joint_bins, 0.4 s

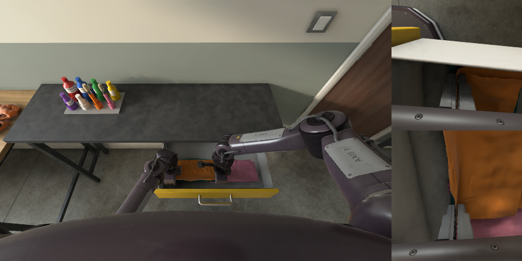R joints 63 18 -123 75 -46 -12 59, 372 -107 745, -7 0 -100, 100 0 -7, 2. L joints -4 2 -19 79 -11 -78 -60, 373 108 745, -7 0 -100, 100 0 -7, 2. Torso joints 871. Base. Head 0 57. Camera 125 0 1568, 54 0 -84, 0 -100 0

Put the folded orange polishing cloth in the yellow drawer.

128 129 128 129 128 128 128 33 128 128 128 128 128 128 128 33 128 128 128 128 128 128
